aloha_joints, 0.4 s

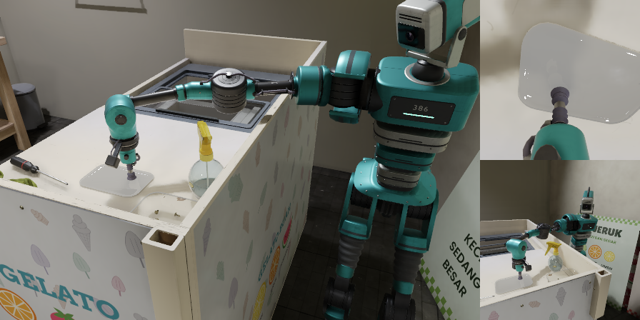R joints 108 70 -110 19 -73 85 -82, 353 -666 5, 0 0 -100, 51 -86 0, 40. Torso joints 465. Camera 1030 -103 566, -80 -30 -52, -36 93 0
[1.882, 1.223, -1.918, 0.331, -1.283, 1.491, -1.437, 1.00, 0.465]

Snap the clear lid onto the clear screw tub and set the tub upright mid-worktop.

[1.845, 1.218, -1.909, 0.320, -1.259, 1.474, -1.443, 1.00, 0.465]
